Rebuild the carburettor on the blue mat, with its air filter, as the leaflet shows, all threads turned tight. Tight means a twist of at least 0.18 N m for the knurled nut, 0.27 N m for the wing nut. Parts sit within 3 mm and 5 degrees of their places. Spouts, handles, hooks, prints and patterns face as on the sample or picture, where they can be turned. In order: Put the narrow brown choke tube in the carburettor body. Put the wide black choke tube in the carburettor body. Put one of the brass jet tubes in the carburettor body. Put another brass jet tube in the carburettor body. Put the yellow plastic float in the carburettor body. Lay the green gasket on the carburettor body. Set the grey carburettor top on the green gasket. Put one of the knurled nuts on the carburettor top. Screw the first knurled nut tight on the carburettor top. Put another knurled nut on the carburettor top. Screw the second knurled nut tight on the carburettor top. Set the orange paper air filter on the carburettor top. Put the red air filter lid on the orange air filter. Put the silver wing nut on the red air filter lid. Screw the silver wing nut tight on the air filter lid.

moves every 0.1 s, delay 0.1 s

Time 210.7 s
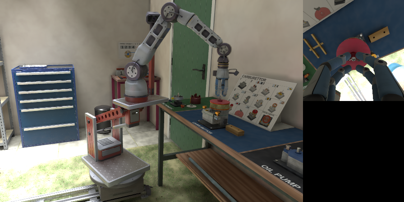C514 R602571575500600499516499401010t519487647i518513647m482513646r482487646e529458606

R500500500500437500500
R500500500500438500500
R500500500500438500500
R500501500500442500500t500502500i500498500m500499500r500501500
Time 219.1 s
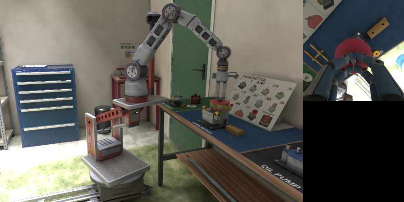C514 R602575575501600500451500413000t518494647i518508647m482507646r482493646e531459605

R500500500500562500500
R500500500500563500500t500511495i500484493m500486494r500513494
R500500500500563500500t500504498i500494498m500495498r500505498
R500499500500558500500t500499500i500501500m500501500r500499500
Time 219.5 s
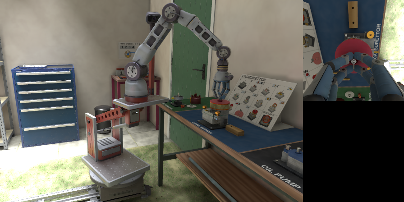C514 R602575575501600499401501485000t518493647i518508647m482508646r482493646e531459606

R500493500501537500500
R500487500501511500500
R500489500500478500500t500500499i500501499m500500499r500499499
R500496500499452500500t500497500i500503500m500503500r500497500
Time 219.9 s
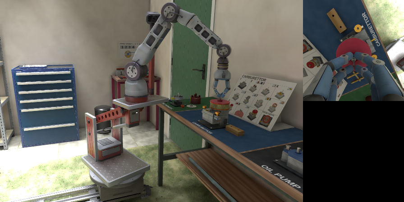C514 R602571575501600500400501504001t518492647i518509647m482509646r482492646e529458606

R499500500500440501500t500494500i500505500m500505500r500494501
R499500500500438501500r500496501
R500500500500438500500i500502500
R500500500500438499500
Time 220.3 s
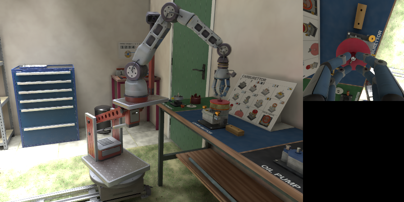C514 R602571575500600500433500426011t518486647i518513647m482513646r482487646e529458606

R500500500500438500500
R500500500500438500500
R500500500500438500500
R500500499500438500500
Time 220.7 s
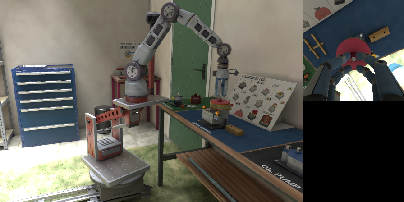C514 R602571575501600500516500401011t518486647i518513647m482514646r482487646e529458606

R500500500500437500500
R500500500500437500500
R500500500500438500500
R500500500500442500500
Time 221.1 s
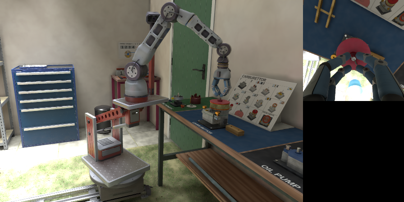C514 R602571575501600500587499451011t518486647i518513647m482514646r482487646e529458606

R500500500500463500500
R500500500500485500500
hold
hold
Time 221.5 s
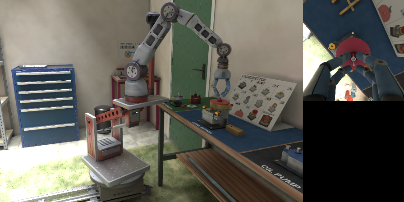C514 R602571575501600500599499483011t518486647i518513647m482514646r482487646e529458606

R500507500t500502500i500498500m500499500r500501500
R500513500500504500500t500506500i500495500m500496500r500504500
R500511500500522500500i500495500
R500504500500542500500t500506500i500495500m500496500r500505500
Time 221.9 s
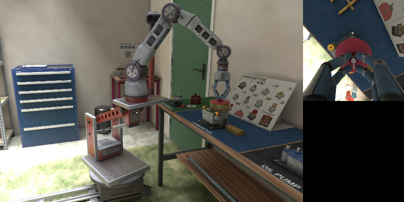C514 R602575575500600500596500471003t518491647i518510647m482511646r482490646e531459605

R500501500500553500500t500501499i500495500m500501500r500505500
R500501500500555500500i500499500m500501500r500505500
R500500500500554500500t500505498i500495498m500495498r500504498
R500500500500554500500t500512496i500489495m500486495r500509495
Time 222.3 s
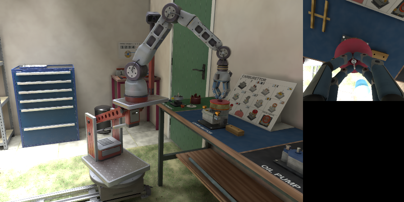C514 R602575575500600500548500412001t518491647i518507647m482511647r482494646e531459605

R500500500500555500500t500516493i500483491m500479491r500515491
R500500500500555500500t500515493i500481490m500480491r500517491
R500500500500554500500m500482491r500517491
R500500500500554500500i500481490
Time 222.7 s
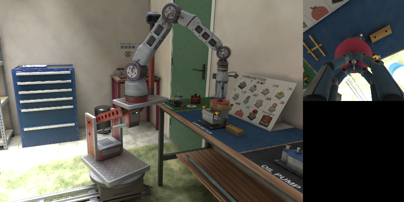C514 R602575575501600500472500404000t519493647i518507647m482508646r482494646e531459606

R500500500500555500500
R500500500500555500500
R500500500500554500500
R499500500500554500500t500511495i500485493m500486494r500513494
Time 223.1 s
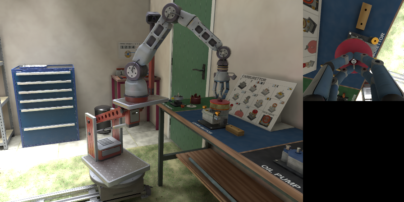C514 R602575575501600500412500452000t519493647i518507647m482508646r482494646e531459606

R499500500500555500500t500504498i500495498m500495498r500505498
R499499500500551500500t500499500i500501500m500501500r500499500
R500493500501533500500
R500487500500509500500i500501500m500501500
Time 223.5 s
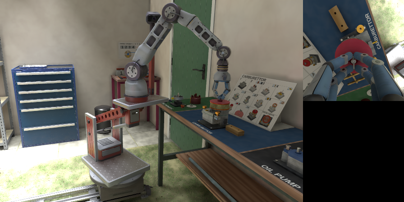C514 R602574575501600500401501517002t519490647i518508647m482510646r482492646e530459606

R500489500500477500500t500500499i500501500r500500499
R500495500500452500500t500497500i500504500m500503500r500497500
R500500500500440501500t500495500i500505500m500504500r500495501
R500500500500438500500r500495501
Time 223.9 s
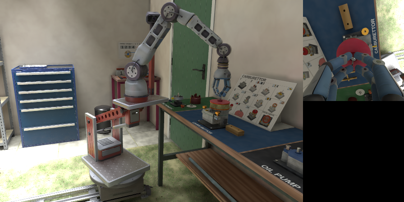C514 R602571575500600500407500463007t519488647i518511647m482512646r482490646e529458606

R500501500500438500500m500501500
R499500500500438500500r500498500
R500500500500438500500
R500500500500438500500
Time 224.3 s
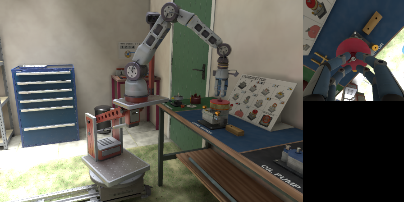C514 R602572575500600500471500404011t519486647i518513647m482513646r482487646e529458606

R500500500500438500500
R500500500500438500500
R500500499500438500500
R500500499500438500500
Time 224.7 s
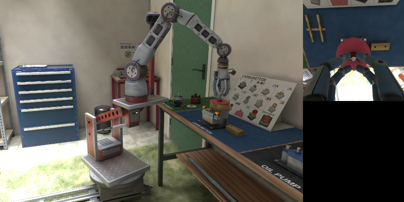C514 R602572575500600500556500417011t519486647i518513647m482513646r482487646e529458606

R500500500500438500500
R500501500500442500500t500502500i500498500m500499500r500501500
R500507500500462500500t500506500i500495500m500496500r500505500
R500513500500489500500i500495500
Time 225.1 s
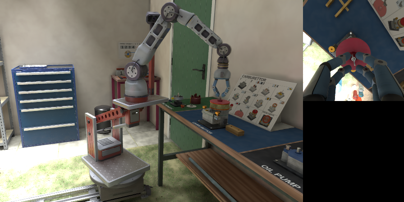C514 R602573575501600500598499479007t519489647i518512647m482512646r482488646e530458606

R500511500500522500500t500506500i500494500m500496500r500505500
R500504500500548500500t500501500i500494500m500501500r500505500
R500500500500560500500t500502499i500498499m500499500r500501500
R500501500500562500500t500508496i500491495m500491496r500507496
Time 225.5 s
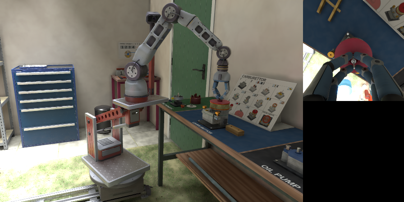C514 R602575575500600500573500432001t519490648i518507647m482511647r482493647e531459605

R500501500500562500500t500514493i500485492m500483492r500513493
R500500500500562500500t500516492i500481490m500480490r500517491
R500500500500562500500m500482491
R500500500500563500500t499514493
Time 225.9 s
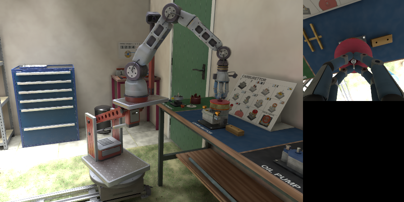C514 R602576575500600500493500400000t519493646i518507646m482508646r482494646e531459605

R500500500500563500500
R500500500500562500500m500483492
R500500500500562500500
R500499500500562500500t500509496i500487493m500487494r500512494
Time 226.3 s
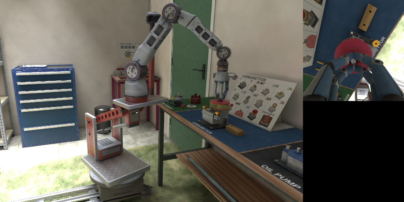C514 R602576575500600500417500444000t518494646i518506646m482508646r482494646e531459605

R500499500500562500500t500503499i500496498m500495498r500504498
R500498500500558500500t500499500i500501500m500501500r500499500
R500493500500538500500t500499500i500501500
R500487500500511500500t500499500i500501500m500501500
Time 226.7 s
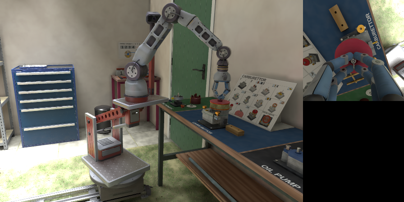C514 R602575575501600500401501516001t518491647i518508646m482510646r482492646e531459606

R500489500500478500500r500500499
R500495500500452500500t500498499i500503500m500503500r500497500
R500500500500440500500t500496500i500505500m500504500r500495501
R500500500500438500500r500495501
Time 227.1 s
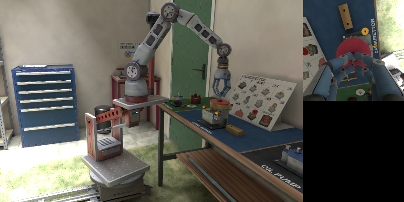C514 R602572575501600500407501463005t518489646i518510646m482512646r482490646e529458606

R500500500500438500500i500503500m500501500
R500500500499438500500t500499500
R500500500499438500500r500499500
R500500500500438500500m500500501
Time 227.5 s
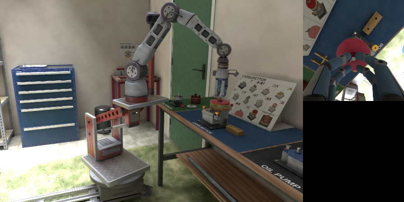C514 R602572575500600499471499404010t518487646i518513646m482513646r482487646e529458606

R500500500500438500500t500499500
R500500500500438500500
R500500500500437500500
R500500499500437500500
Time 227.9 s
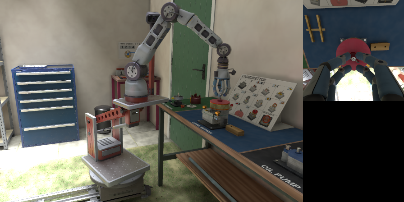C514 R602572575501600499557499418011t518486646i518513646m482514647r482487646e529458606

R500500500500438500500
R500500500500442500500
R500500500500463500500
R500500500500486500500
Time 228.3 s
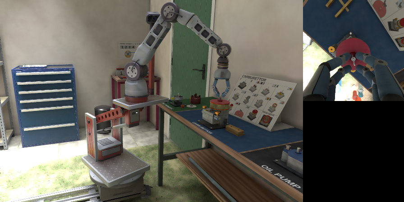C514 R602572575501600500598499479011t518486646i518513646m482514647r482487646e529458606

hold
hold
R500508500t500501500i500499500m500498500r500501500
R500514500500504500500t500505500i500496500m500494500r500505500
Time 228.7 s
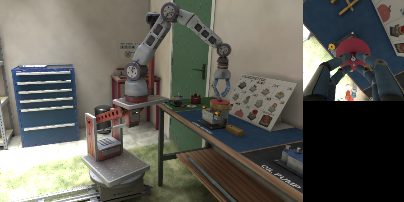C514 R602573575501600500598499481010t518486646i518513646m482513647r482487646e530458606

R500511500500524501500
R499503500500547500500t500505500i500495500m500494499r500505500
R500501500500560500500t500499500i500495500m500499499r500505500
R500501500500562500500i500495500r500505500
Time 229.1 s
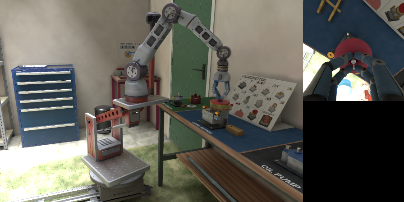C514 R602575575501600500573499432002t518491647i518509647m482510647r482492647e531459605

R500501500500562500500t500508496i500490495m500486494r500510495
R499500500500562500500t500519491i500481489m500474487r500519489
R499500500500562500500t500525487i500474483m500465479r500527482
R499500500500562500500t500522488i500473483m500467480r500528482
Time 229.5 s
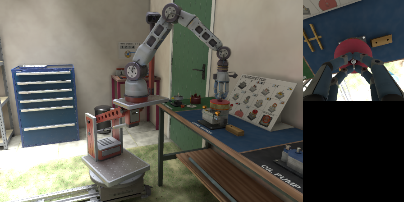C514 R602576575500600500493500400000t518492646i518506646m482508646r482494646e531459605

R500499500500562500500i500473482
R500499500500562500500m500469481
R500499501500562500500
R499499501500562500500t500516492i500479488m500476487r500522487
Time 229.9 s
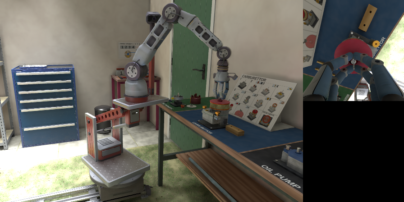C514 R602576575500600500418500443000t518493646i518506646m482507646r482494646e531459605

R500499500500562500500t500506498i500492497m500491497r500508497
R500498500500558500500t500499500i500500501m500500501r500500501
R500492500500538500500i500501500m500501500r500499500
R500487501500511500500t500500499m500500499
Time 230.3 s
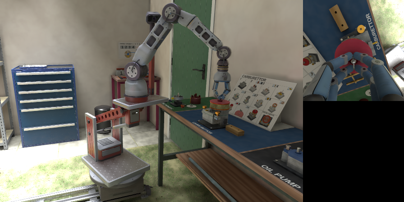C514 R602575575500600500401500516002t519490647i518507647m482510648r482492647e531459606

R500489500500478500500t500500499i500501499m500500499r500500499
R500496500500452500500t500497500i500504500m500503500r500496500
R500500500500440500500i500505500m500504500r500494500
R500500500500438500500i500505500
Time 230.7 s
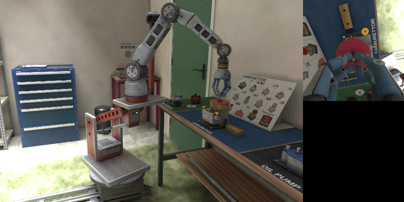C514 R602572575500600500407500462006t519488646i518510646m482511647r482490646e530458606

R499500500500438500500t500499500
R499500500500438500500t500499500i500502501m500501500
R500500500500438500500
R500500499500438500500
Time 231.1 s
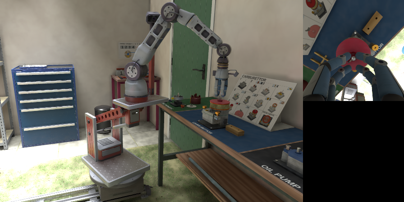C514 R602572575500600500471500404011t519487646i518514647m482513647r482487646e529458606

R500500500500438500500
R500500500500438500500
R501500500500438500500
R500500499500438500500
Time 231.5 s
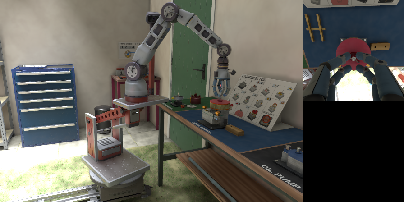C514 R602572575500600499557499418011t519487646i518514647m482513647r482487646e529458606

R500500500500437500500
R500501500500441500500t500501500i500498500m500498500r500501500
R500507500500463500500t500504500i500495500m500495500r500504500
R500513500500490500500t500504500i500494500m500495500
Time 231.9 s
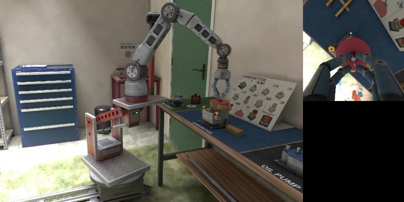C514 R602573575501600500598499480008t519488646i518512647m482511647r482488646e530458606

R500511500500522500500t500504500i500494500m500495500r500504500
R500505500500547500500t500499500i500494499m500499499r500505500
R500501500500560500500t500499500i500498499
R500501500500563500500t500502500i500498499m500497499r500501500
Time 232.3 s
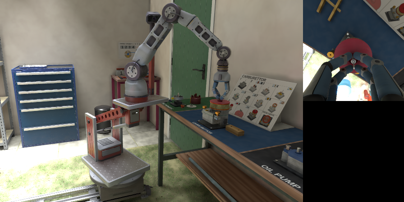C514 R602576575500600499574499432002t519489647i518506647m482511647r482493647e531459605

R499500500500562500500t500511496i500488495m500484494r500510495
R499500500500562500500t500519491i500477487m500472486r500521487
R500500500500562500500t500523487i500469481m500467480r500529481
R500500501500563500500m500469481
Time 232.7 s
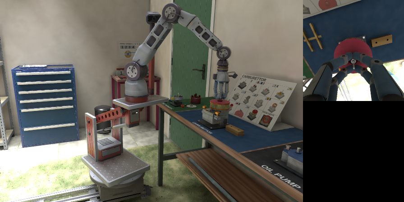C514 R602576575500600499493499400000t519492646i518505646m482507646r482494646e531459605

R500500501500563499500t500521488
R500499501500562499500i500471481
R500499500500562500500
R500500500500562500500t500516492i500477487m500476487r500522488
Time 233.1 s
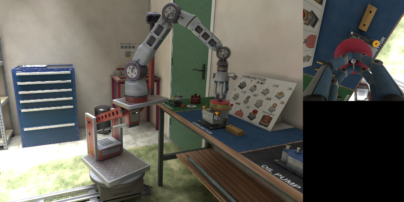C514 R602576575500600500418500443000t519492646i518505646m482507646r482494646e531459605

R500500500500562500500t500506498i500492497m500491497r500508497
R500498500500558500500t500499500i500500501m500500501r500499500
R500493500500538500500i500501500m500501500
R500487500500511500500t500500499
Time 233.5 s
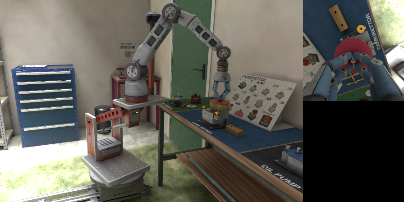C514 R602575575500600500401500516001t519489647i518507647m482509648r482492646e531459606

R500489500500478500500t500500499i500501499m500500498r500500499
R500495500500453500500t500498500i500504500m500503499r500497500
R500500500500442500500t500497500i500507500m500504500r500495500
R500500500500440500500m500504501r500495501
